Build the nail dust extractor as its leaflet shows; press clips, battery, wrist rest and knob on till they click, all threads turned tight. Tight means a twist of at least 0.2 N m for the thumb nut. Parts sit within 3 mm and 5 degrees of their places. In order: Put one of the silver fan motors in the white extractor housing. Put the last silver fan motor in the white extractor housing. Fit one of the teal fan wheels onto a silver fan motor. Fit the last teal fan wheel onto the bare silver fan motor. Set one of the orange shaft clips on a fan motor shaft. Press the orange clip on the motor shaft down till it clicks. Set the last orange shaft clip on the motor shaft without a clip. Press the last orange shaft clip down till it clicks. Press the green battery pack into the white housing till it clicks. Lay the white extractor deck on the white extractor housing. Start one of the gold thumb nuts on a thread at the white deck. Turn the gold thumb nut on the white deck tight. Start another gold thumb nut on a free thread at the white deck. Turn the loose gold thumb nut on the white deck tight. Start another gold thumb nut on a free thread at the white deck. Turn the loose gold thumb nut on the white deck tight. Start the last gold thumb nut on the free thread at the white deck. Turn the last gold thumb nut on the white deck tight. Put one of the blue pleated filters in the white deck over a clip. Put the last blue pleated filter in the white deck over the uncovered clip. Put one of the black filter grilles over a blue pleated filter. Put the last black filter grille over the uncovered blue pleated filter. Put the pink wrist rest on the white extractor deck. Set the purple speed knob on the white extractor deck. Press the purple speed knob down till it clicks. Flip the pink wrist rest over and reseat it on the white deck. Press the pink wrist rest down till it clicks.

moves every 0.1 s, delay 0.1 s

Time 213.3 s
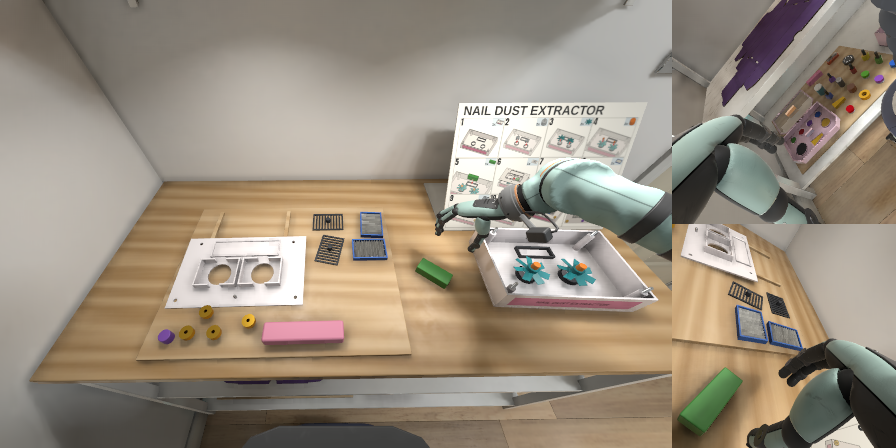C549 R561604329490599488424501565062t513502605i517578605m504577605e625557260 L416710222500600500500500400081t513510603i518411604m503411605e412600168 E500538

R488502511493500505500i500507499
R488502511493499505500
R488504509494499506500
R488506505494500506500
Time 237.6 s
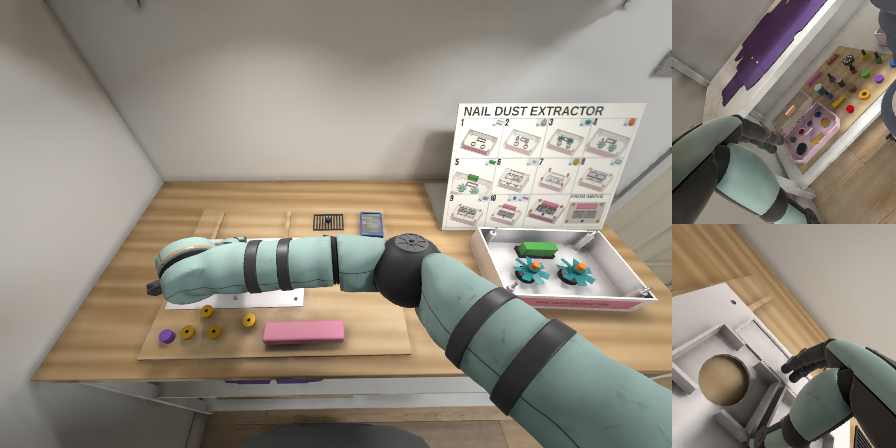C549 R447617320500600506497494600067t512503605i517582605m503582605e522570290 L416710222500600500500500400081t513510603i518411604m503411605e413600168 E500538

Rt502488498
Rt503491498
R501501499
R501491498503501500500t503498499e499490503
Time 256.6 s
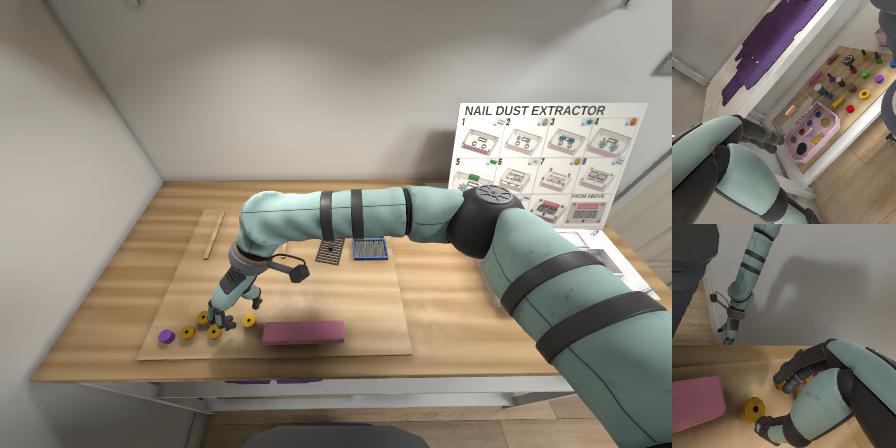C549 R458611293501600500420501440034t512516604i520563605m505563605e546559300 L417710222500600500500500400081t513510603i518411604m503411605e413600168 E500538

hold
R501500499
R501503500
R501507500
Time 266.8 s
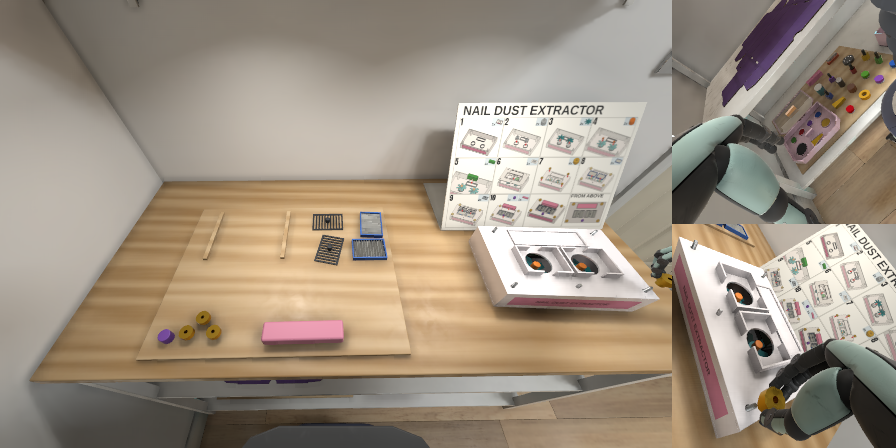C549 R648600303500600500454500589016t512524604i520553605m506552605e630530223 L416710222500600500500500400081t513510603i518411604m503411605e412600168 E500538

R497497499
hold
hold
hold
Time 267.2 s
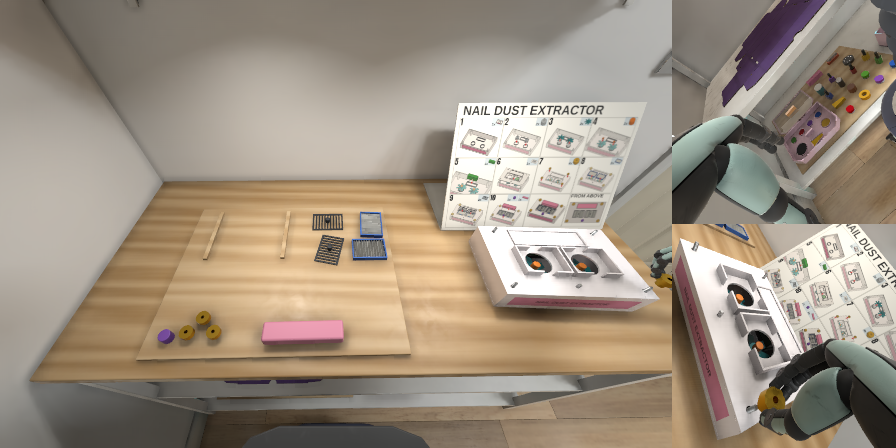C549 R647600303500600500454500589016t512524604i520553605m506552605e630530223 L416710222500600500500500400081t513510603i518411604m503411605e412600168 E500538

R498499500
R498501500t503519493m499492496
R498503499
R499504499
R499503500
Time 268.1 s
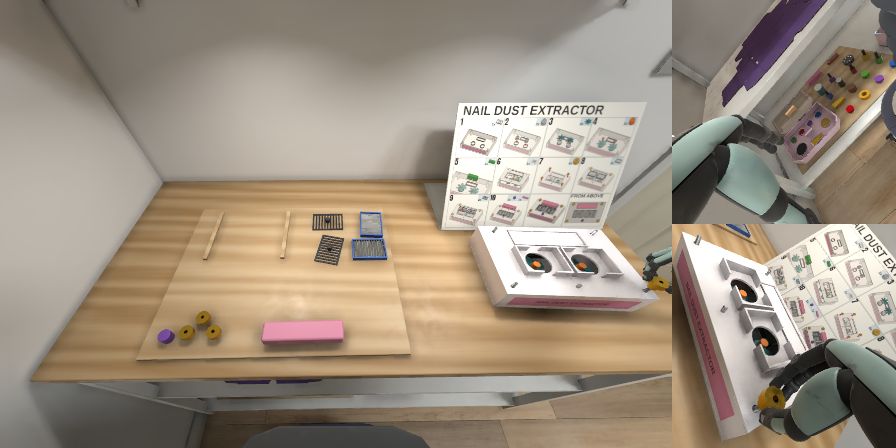C549 R647603303500600500454500589016t513524604i520554605m506552605e630530224 L416710222500600500500500400081t513510603i518411604m503411605e412600168 E500538

R499502500
R498502499
R498502499
R499501499
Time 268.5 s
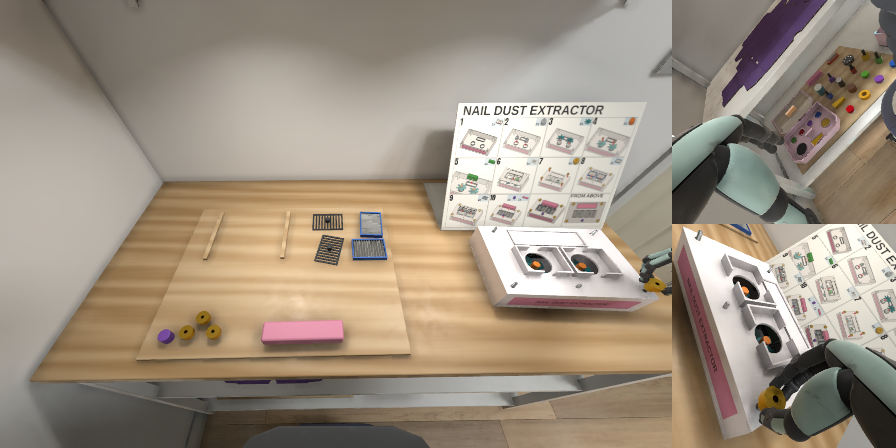C549 R647605303500600500454500589016t513524604i520553605m506552605e630530225 L416710222500600500500500400081t513510603i518411604m503411605e412600168 E500538

hold
R498498500
hold
hold
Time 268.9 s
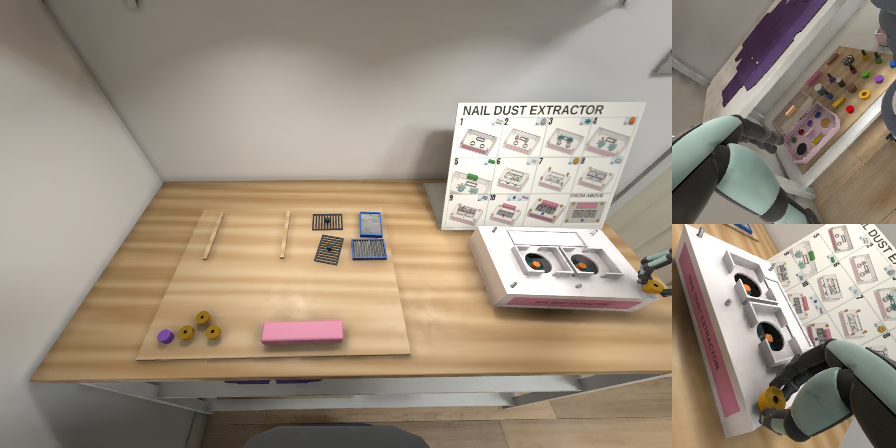C549 R647606303500600500454500589016t513524604i519553605m506552605e630530225 L416710222500600500500500400081t513510603i518411604m503411605e412600168 E500538

R498499499499521500500t502518494
R499499499499541500500t502517495i499491497m499493497
R499498498501542499500t503516496i499492498m499494498
R499498499501536499500t503515496i499493498
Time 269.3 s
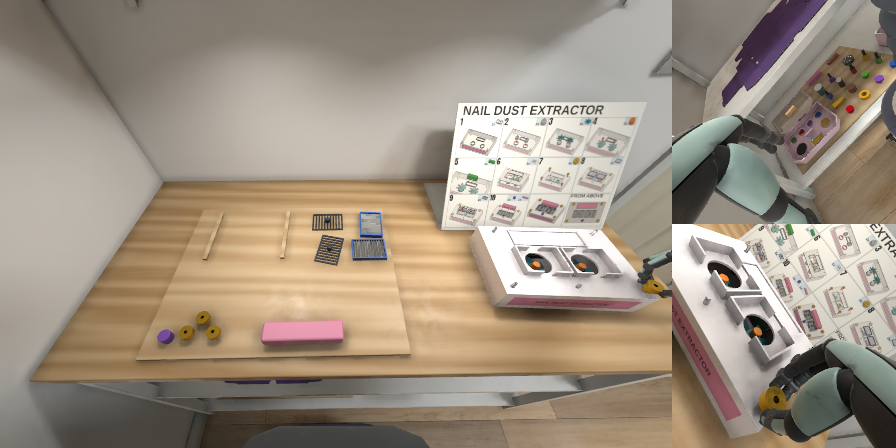C549 R647606303500600499483501598016t512524604i520553605m506552605e630530220 L416710222500600500500500400081t513510603i518411604m503411605e412600168 E500538

R498498499500533500500
R498499499500533501500t503514496
R498499499501534500500
R498498499501536500500t503513496
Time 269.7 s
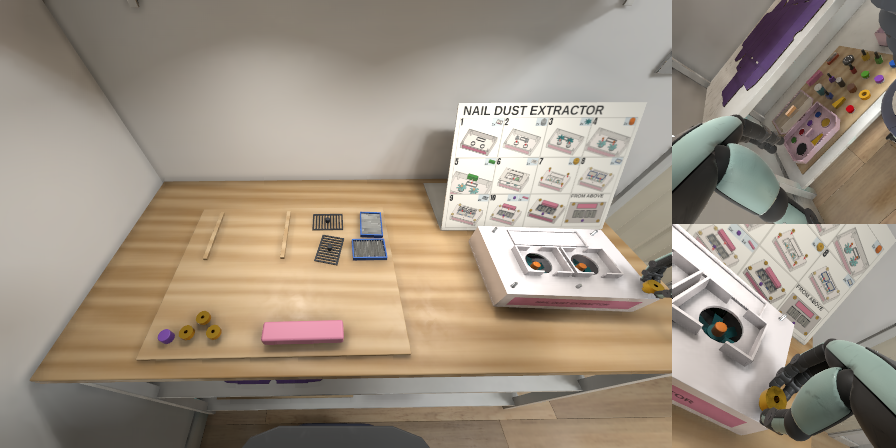C549 R647606303499600499534501594016t512524604i520554605m505552605e629526218 L416710222500600500500500400081t513510603i518411604m503411605e412600168 E500538

R499498500500541500500
R499499500500547500500
R498498499500550499500
R498498499500550499500
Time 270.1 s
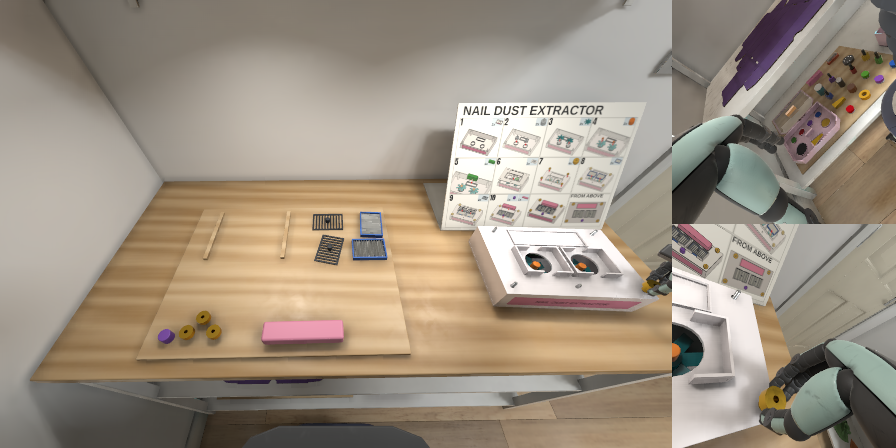C549 R647606303499600500582501557016t512524604i520554605m505552605e630526224 L416710223500600500500500400081t513510603i518411604m503411605e412600169 E500538

R499499500499550499500
R498499499499548499500
R498498499500541499500
R499498500500535500500e494502529
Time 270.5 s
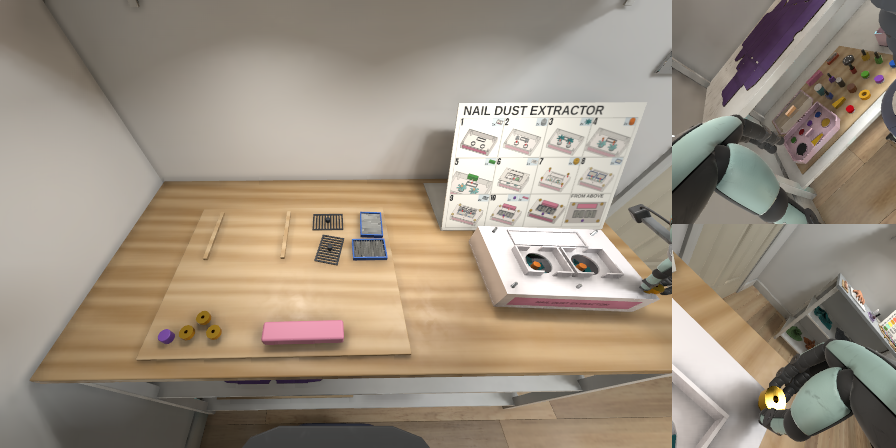C549 R647606302500600500599500487016t513524604i520554605m505551605e630530238 L416710222500600500500500400081t513510603i518411604m503411605e412600168 E500538

R498499500499531500500e492497528
R499498500499519500500
hold
R499498499
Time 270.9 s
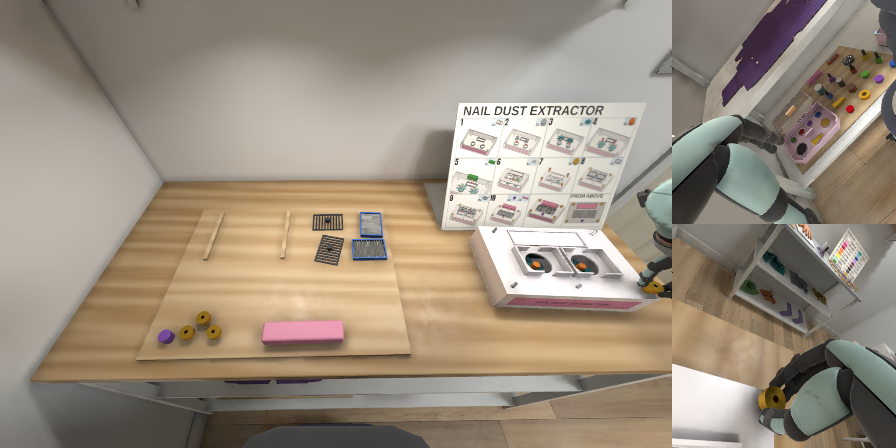C549 R647606302499600500585500447016t513524604i520554605m505551605e627530248 L416710222500600500500500400081t513510603i518411604m503411605e412600168 E500538

hold
Rt501510497i499494498m500496498
Rt500503499i500498499m500499499
R499498499501498500500t500499500i500501500m500501500
R499498499501496500500t500499500i500501500m500501500
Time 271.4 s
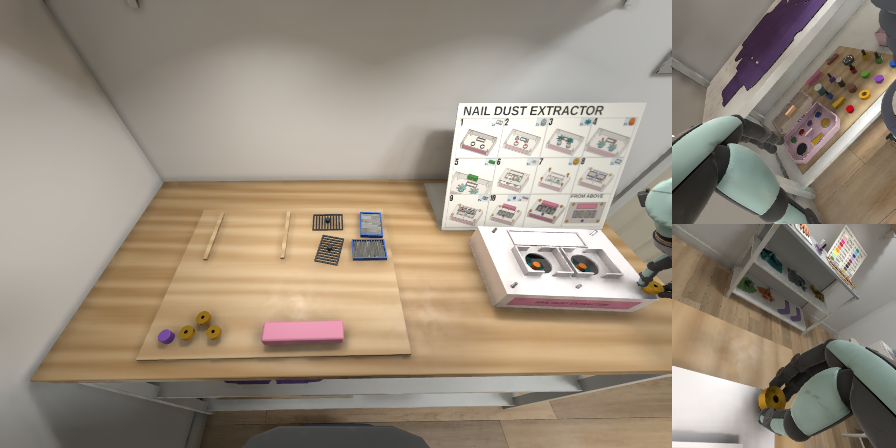C549 R647606302499600500584500446017t513523604i520554605m505552605e627530248 L416710222500600500500500400081t513510603i518411604m503411605e412600168 E500538

R499498499500493500500t500498500i500502500m500502500
R499499500500478500500t500498500i500502500m500502500
R500499500500461500500t500495500i500506500m500508500
R499498499501453500500i500507500m500510500
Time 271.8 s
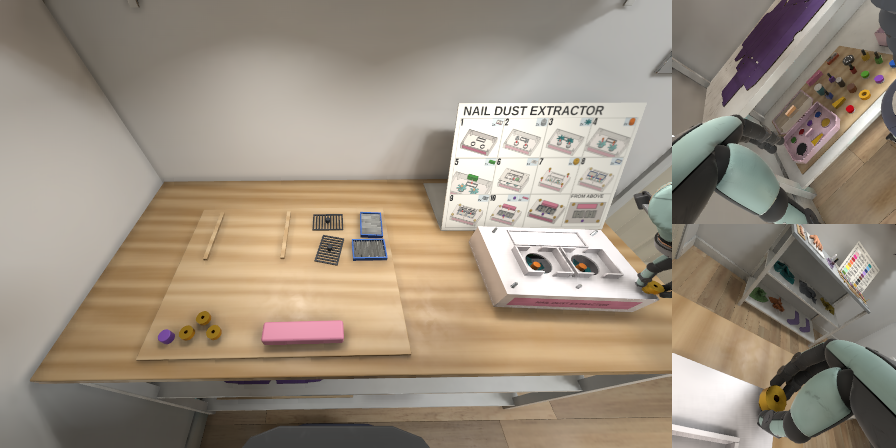C549 R647606302499600500592501462022t513521604i520557605m505554605e628529244 L416710222500600500500500400081t513510603i518411604m503411605e412600168 E500538

R499497498501452500500i500505500
R499498499501452500500i500502500m500503500
R499498499501452500500e500499464
R500498499501452500500m500499500
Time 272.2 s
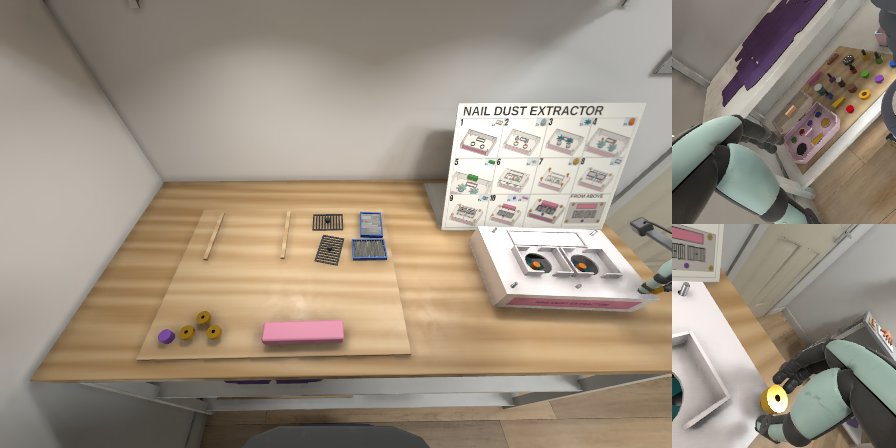C549 R646606303500600500595501532033t513517604i520563605m505564605e630528229 L416710223500600500500500400081t513510603i518411604m503411605e412600169 E500538

R499499499500453501500i500499500
R500498499500457501500
R500498500501462500500e499500490
R500498500501465500500
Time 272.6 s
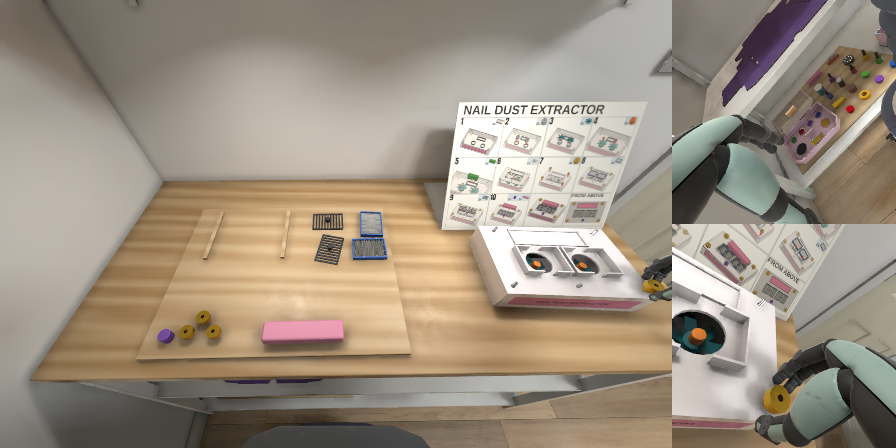C549 R646606302500600499551501586033t513517604i520562605m505563605e629527218 L416709222500600500500500400081t513510603i518411604m503411605e412600168 E500538

R501498500501466500500
R501498500501466500500
R500498500500462500500
R499499500500456500500
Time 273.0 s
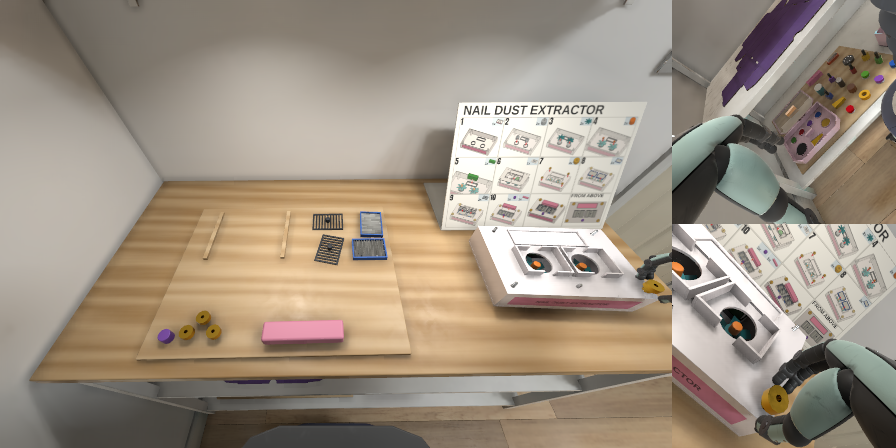C549 R647606302500600499502501600033t513517604i520562605m505563605e630529217 L416710222500600500500500400081t513510603i518411604m503411605e412600168 E500538

R498497501501464500500
R498496501501482500500
hold
hold
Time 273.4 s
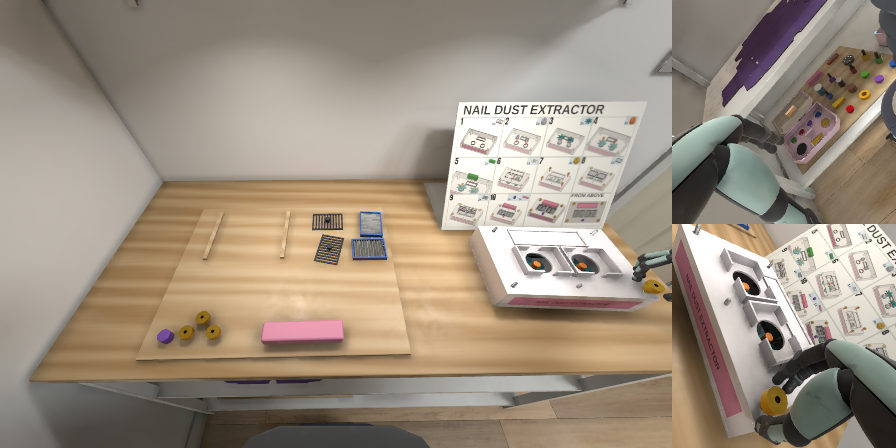C549 R646606302500600500455500589033t513517604i520562605m505563605e630530224 L416709222500600500500500400081t513510603i518411604m503411605e412600168 E500538

hold
Rt500504500i500495500m501495500
hold
R499498500t500504500i500494500m500495500
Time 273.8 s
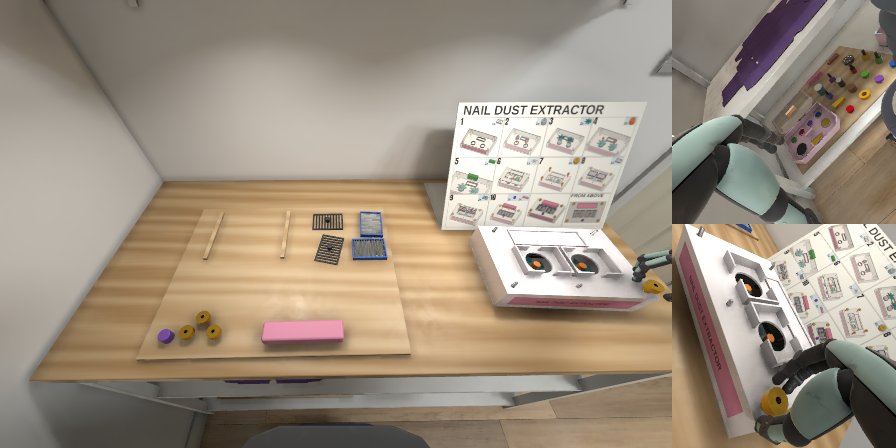C549 R646606303500600500455500589031t513517604i520561605m505562605e631530225 L416710222500600500500500400081t513510603i518411604m503411605e412600168 E500538

Rt500503500i500494500m500495500
Rt500503500i500494500m500495500
Rt500503500i500494500m500495500
Rt500501500i500499499m499500500
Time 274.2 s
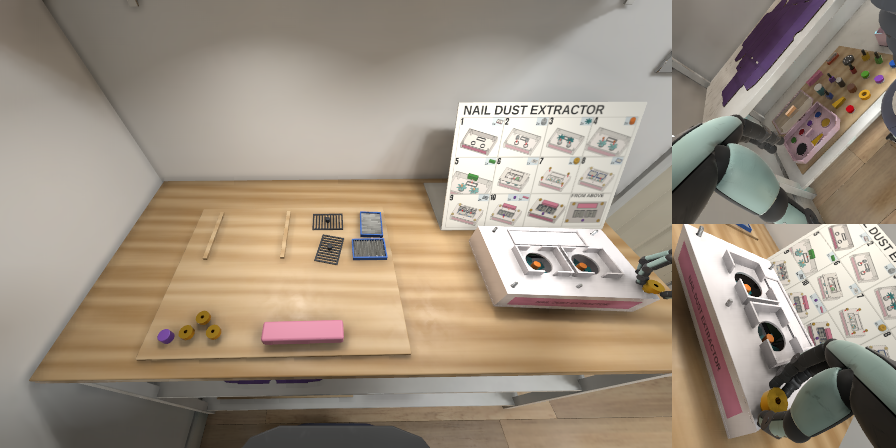C549 R646606303500600500455500589021t513521604i520554606m506556605e631530225 L416710222500600500500500400081t513510603i518411604m503411605e412600168 E500538

Rt500504499i499497499m500498499
Rt501509498i499495498m500496498
Rt501513497i499492498m500493498
R499499499500511500500t501512497m500494498
R500499498500530500500t501513497i498492498m500493498
R500498498500539500500
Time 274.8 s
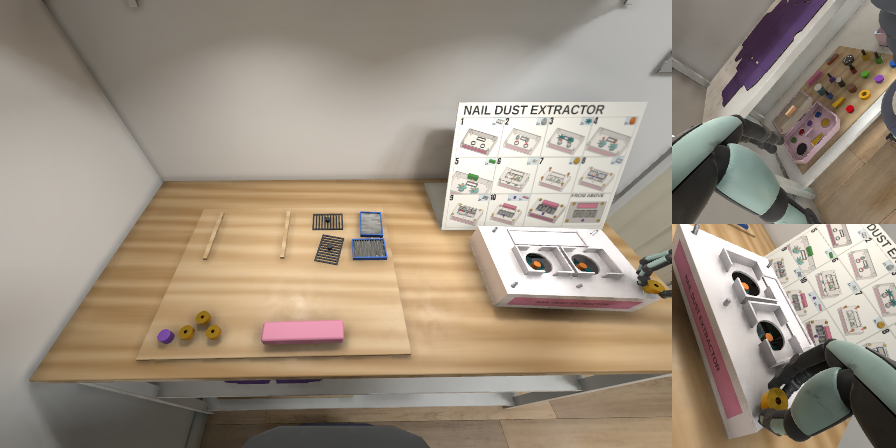C549 R646606303500600499461500592017t513523604i521552605m505554605e631531223 L416710222500600500500500400081t513510603i518411604m503411605e412600168 E500538

R500498499501537500500t502512497
R499498499501533500500i498491497m499492497
R498499499500532500500
R498499499500532500500
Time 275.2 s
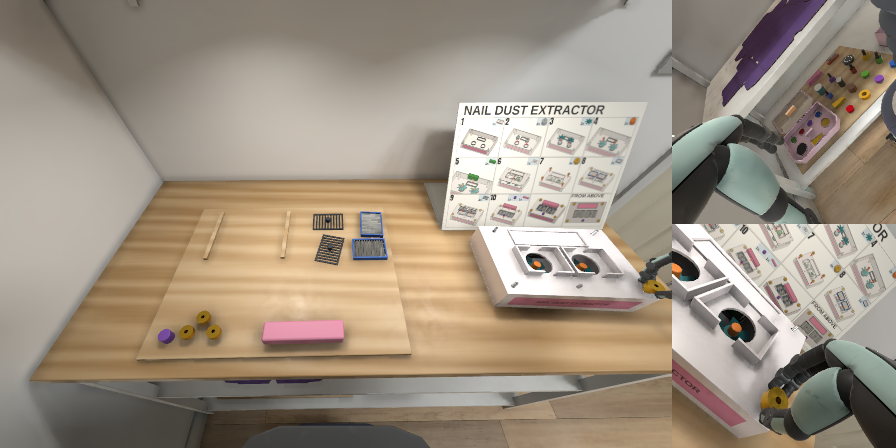C549 R647606303500600500515500599017t513524604i520553606m506555606e629527218 L416710222500600500500500400081t513510603i518411604m503411605e412600168 E500538

R499499499500533500500
R499499499500537500500
R499498499500543499500
R499499499500547499500
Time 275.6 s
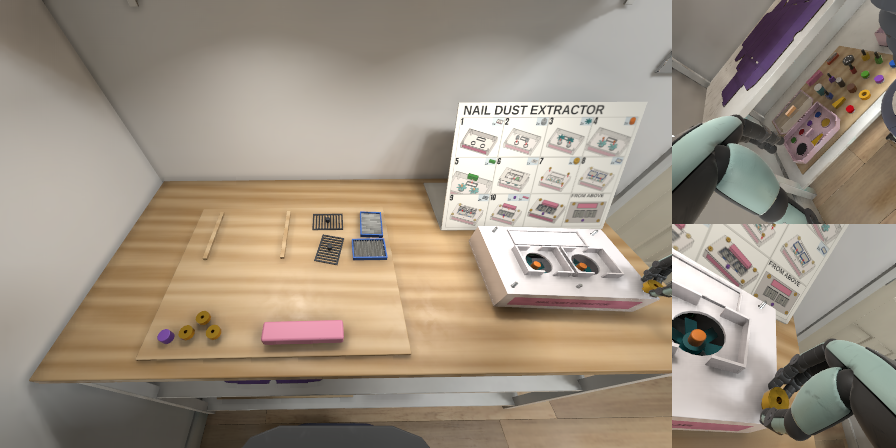C549 R646606303499600500562501579017t512524604i520553606m505555605e629525220 L416710222500600500500500400081t513510603i518411604m503411605e412600168 E500538

R499499499500548500500
R499499498499548500500
R499499498499548499500
R498499499499548499500
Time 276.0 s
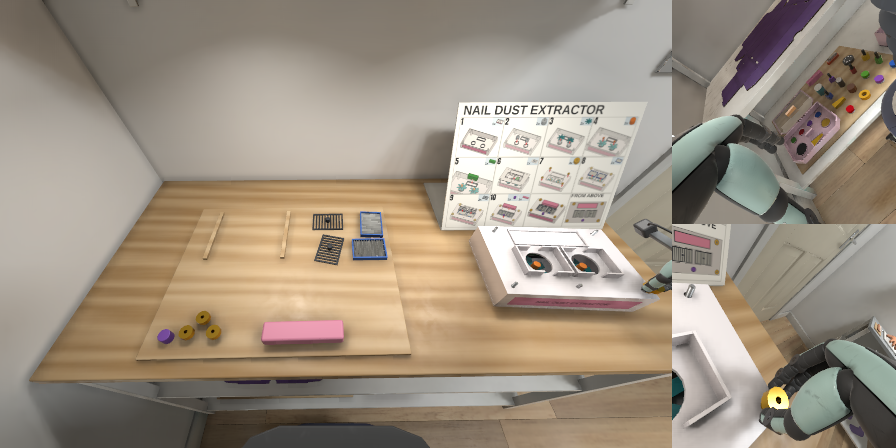C549 R647606303499600501598501519017t513524604i520553606m505554605e630528231 L416710222500600500500500400081t513510603i518411604m503411605e412600168 E500538

R498499499499548500500e494506538
R498498499499535500500
R498498499499516500500
hold
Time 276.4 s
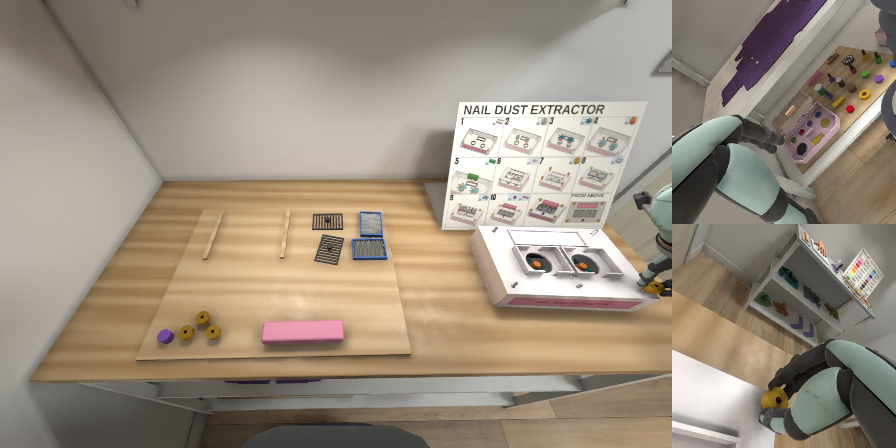C549 R647606303500600501590500456017t513524604i520553606m505554605e628530245 L416709222500600500500500400081t513510603i518411604m503411605e412600168 E500538

hold
R498498499500499500500t501508498i499494498m500495498
R498498499500498500500t500502500i500498500m500499500
R498499499499496500500t500499500i500501500m500501500
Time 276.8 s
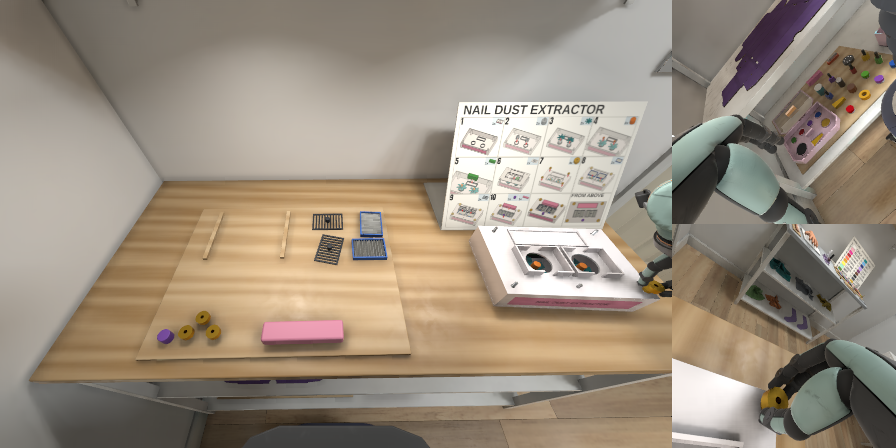C549 R647606303500600501588500453017t513524604i520553606m505554605e628531246 L416709222500600500500500400081t513510603i518411604m503411605e412600168 E500538

R498499499499492500500t500499500i500501500m500501500
R498498499500475500500t500498500i499502500m500502500
R499498499501456501500t500497500i499502500m500502500
R499498498501447501500t500494500i499508499m500506499
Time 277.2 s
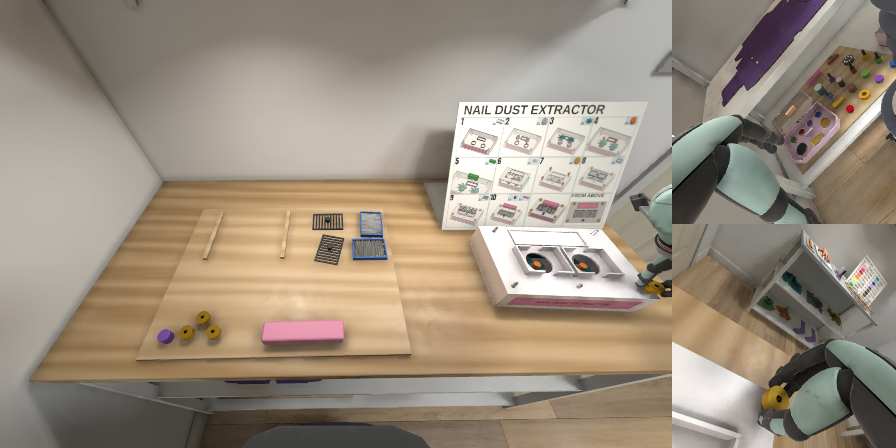C549 R647606302500600500596500471021t513522604i521555606m504556606e629530242 L416709222500600500500500400081t513510603i518411604m503411605e412600168 E500538

R499498498500445500500
R499498499500445500500i500505500m501504500
R499498499501447500500
R500498499501453500500
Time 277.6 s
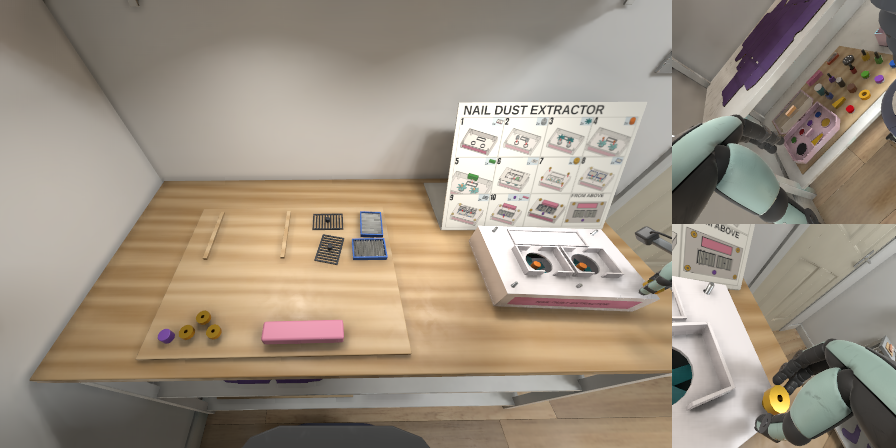C549 R646606303500600499587501549032t513517604i520562605m505562605e630527226 L416710222500600500500500400081t513510603i518411604m503411605e412600168 E500538

R500498499501459501500
R500498499501462501500e499500490
R501497500501465500500
R502497500501469500500
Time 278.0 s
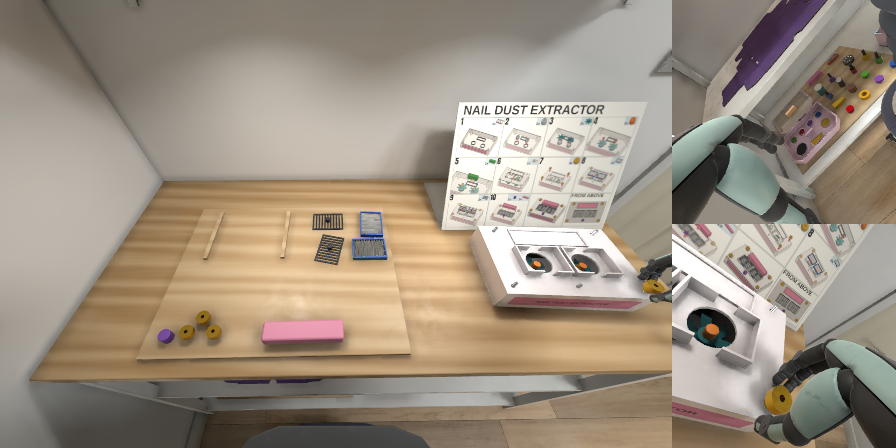C549 R646607302500600499539501592033t513517604i520563606m505562605e629525219 L416709222500600500500500400081t513510603i518411604m503411605e412600168 E500538

R501498500500469500500
R499499500500465500500
R498498500500459500500
R498497501501461500500e504509519
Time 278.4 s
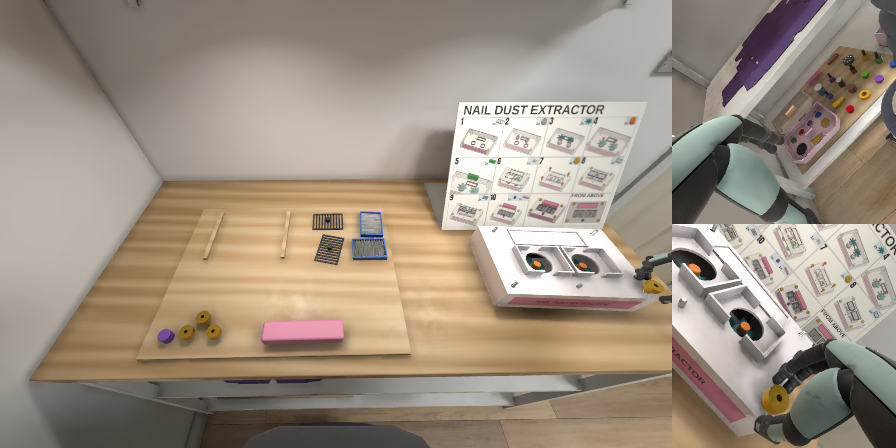C549 R647607302500600499490501600033t513517604i520563606m505562605e630528220 L416709222500600500500500400081t513510603i518411604m503411605e412600168 E500538

R499496501501477500500
hold
R498498499500499500500
hold
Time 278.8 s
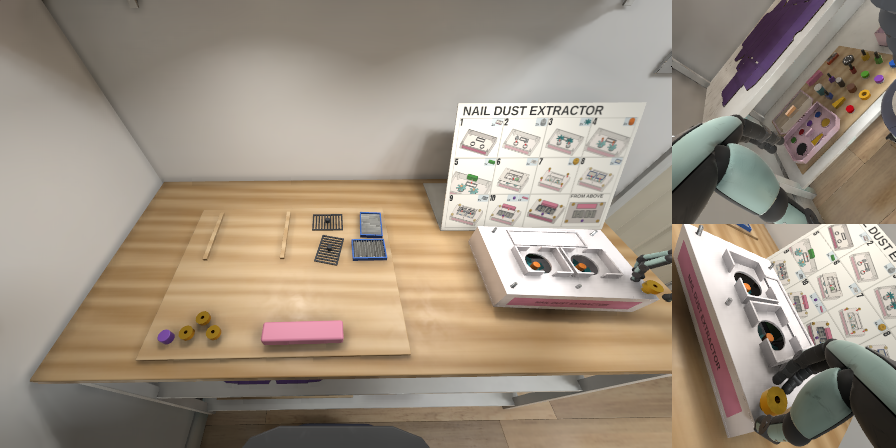C549 R646607303500600500455500589033t513517604i520563606m505562605e630531225 L416710222500600500500500400081t513510603i518411604m503411605e412600168 E500538

hold
Rt500504500i500494500m500496500
Rt500505500i500493500m500495500
Rt500505500i500493499m500495500
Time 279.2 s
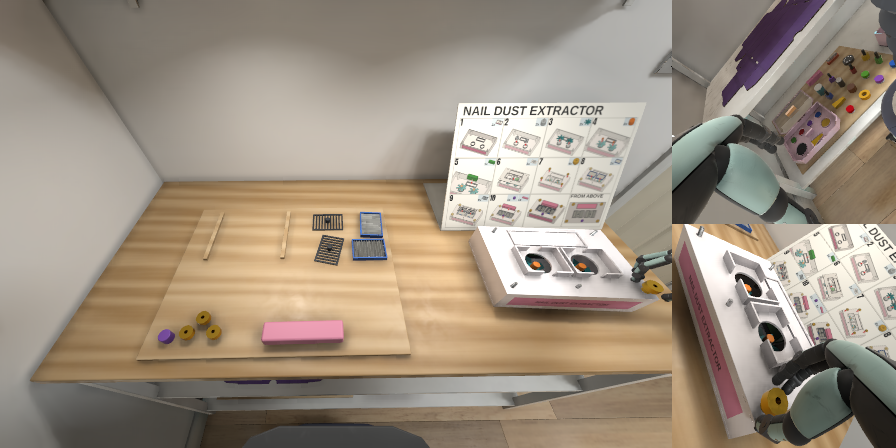C549 R646607303500600500455500589029t513518604i520560606m505560605e631530225 L416710222500600500500500400081t513510603i518411604m503411605e412600168 E500538

Rt500505500i500493499m500495500
Ri500494500m500495500
Rt499499500m500495500
Rt500501500i500499500m500499500
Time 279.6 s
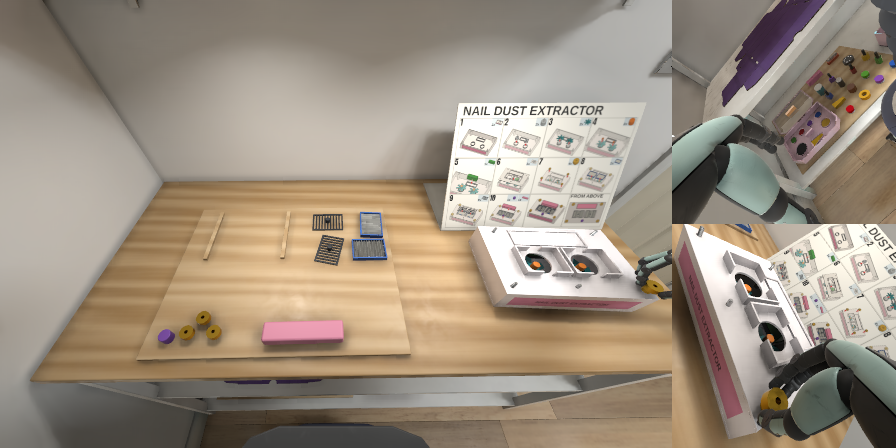C549 R646606303500600500455500589019t513522605i520553606m505555606e631531225 L416710222500600500500500400081t513510603i518411604m503411605e412600169 E500538

Rt500507498i499498498m500498498
Rt501513497i499496498m500496498
Rt501515496i499494498m500494497
R500498499500506500500t501513496
R499499499499525500500i499493498m499493497
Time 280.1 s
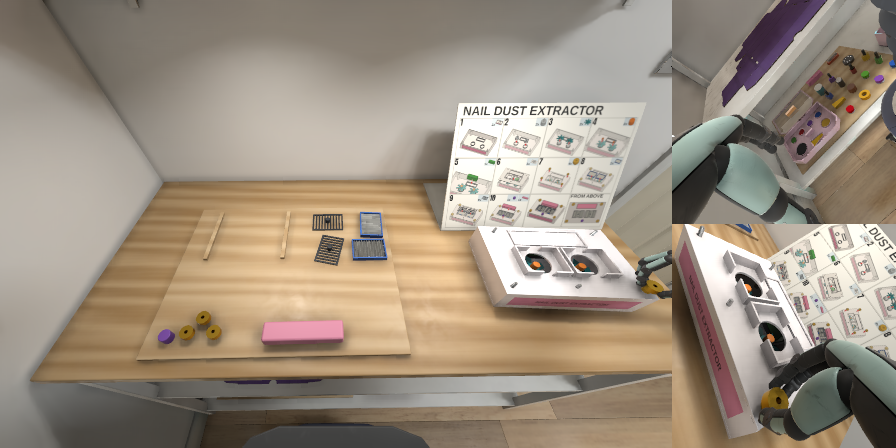C549 R646607303500600500456500590017t513524604i520553605m506554605e631531225 L416710223500600500500500400081t513510603i518411604m503411605e412600169 E500538

R499499499499540500500
R500498499501539499500m499493498
R500498499501534499500
R499498499501532500500
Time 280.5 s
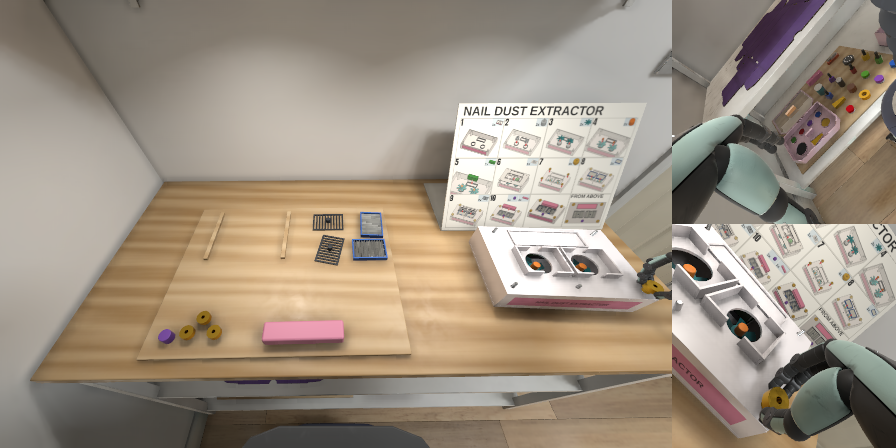C549 R647607303500600499507501600017t513524604i520553605m505555605e630529218 L416710222500600500500500400081t513510603i518411604m503411605e412600169 E500538

R498499499500532500500
R499499499500533500500
R499498499500535500500
R499498499500541500500
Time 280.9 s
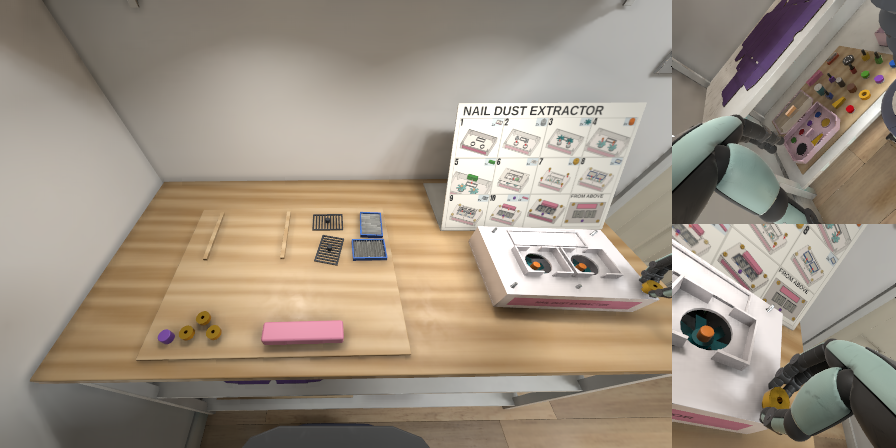C549 R646607303500600499553501585016t513525604i520553605m505555605e629526219 L416710222500600500500500400081t513510603i518411604m503411605e412600168 E500538

R499499499500547500500
R499498499500549499500
R499498498499549499500
R499499498499550500500
